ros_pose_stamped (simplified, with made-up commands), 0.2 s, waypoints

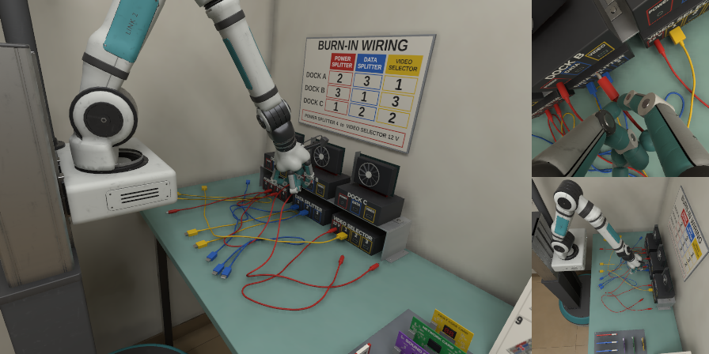R 554 -86 961, 52 3 -86, -85 -5 -52, 39, tips 0 28 100, 7 -2 146, 16 22 108, -16 22 108, -7 -2 146. Base. Camera -43 -704 1305, 56 75 -36, 81 -58 6
pose: {position: {x: 0.5537, y: -0.0860, z: 0.9612}, orientation: {x: -0.699, y: 0.663, z: -0.185, w: 0.195}}
gripper: {position: 0.0389}
thumb: {thumb_x: 0.0000, thumb_y: 0.0283, thumb_z: 0.1003}
index: {index_x: 0.0072, index_y: -0.0016, index_z: 0.1462}
middle: {middle_x: 0.0158, middle_y: 0.0221, middle_z: 0.1082}
ring: {ring_x: -0.0158, ring_y: 0.0216, ring_z: 0.1078}
little: {little_x: -0.0071, little_y: -0.0016, little_z: 0.1462}
base: {forward: 0.0000, left: 0.0000, turn_left: 0.000}

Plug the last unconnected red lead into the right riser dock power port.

pose: {position: {x: 0.5546, y: -0.1087, z: 0.9602}, orientation: {x: -0.710, y: 0.656, z: -0.174, w: 0.188}}
gripper: {position: 0.0388}
thumb: {thumb_x: 0.0000, thumb_y: 0.0282, thumb_z: 0.1004}
index: {index_x: -0.0126, index_y: 0.0000, index_z: 0.1332}
middle: {middle_x: 0.0157, middle_y: 0.0221, middle_z: 0.1082}
ring: {ring_x: -0.0158, ring_y: 0.0217, ring_z: 0.1080}
little: {little_x: 0.0117, little_y: 0.0018, little_z: 0.1334}
base: {forward: 0.0001, left: 0.0000, turn_left: 0.000}
